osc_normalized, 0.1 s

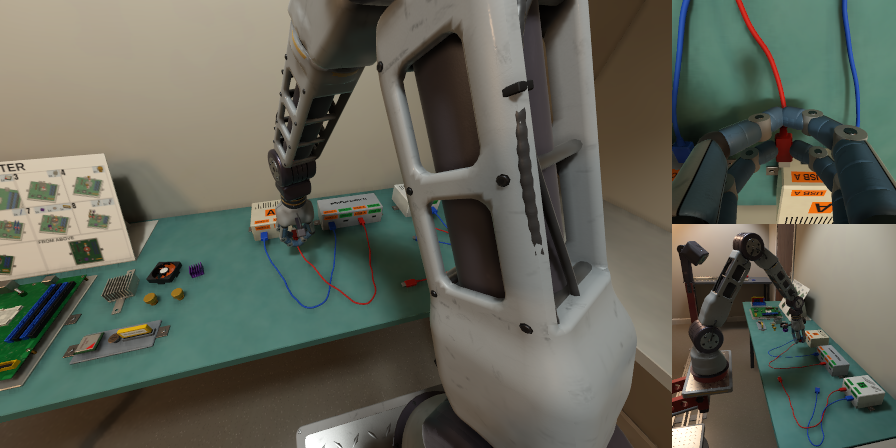R 809 172 63, 20 6 -98, -12 99 3, 0, tips 18 -5 144, 18 4 143, -18 12 146, -18 -13 146. Base. Head -13 40. Camera 319 170 514, 75 -18 -64, -23 -97 0

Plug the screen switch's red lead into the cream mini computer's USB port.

[0.019, 0.065, -0.034, -0.017, 0.097, -0.038, 1.00, 0.000, 0.000, 0.000, 0.000, 0.000, 0.000, 0.000, 0.000, 0.000, 0.000, 0.000, 0.000, 0.000, 0.000, 0.000, 0.000, 0.000]
